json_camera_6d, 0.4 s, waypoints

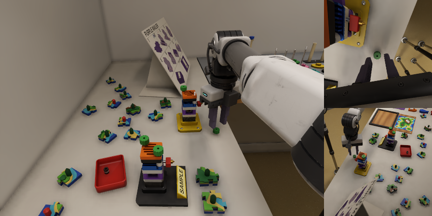R 167 41 582, 5 85 52, 89 -27 36, 30. Base. Camera 386, -5 -86 -51
{"arm": {"position": [0.167, 0.041, 0.582], "rotation": [-0.447, -0.446, 0.776, 0.894, -0.267, 0.361], "gripper": 0.030}, "base": [0.000, 0.000, 0.000]}

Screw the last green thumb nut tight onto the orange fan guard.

{"arm": {"position": [0.166, 0.064, 0.596], "rotation": [-0.444, -0.448, 0.776, 0.895, -0.266, 0.359], "gripper": 0.030}, "base": [0.000, 0.000, 0.000]}
